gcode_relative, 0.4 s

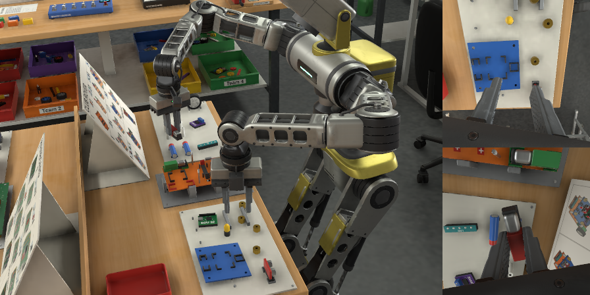R 470 -160 111, 0 -1 -100, 97 26 0, 18. L 437 317 151, 0 0 -100, -94 34 0, 38. Base. Camera 769 1293 948, -25 -81 -53, -95 32 -5

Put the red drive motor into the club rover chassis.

T1 G91 G1 X16.5 Y85.9 Z-4.0 A0.0 B0.0 C32.2 S0.4
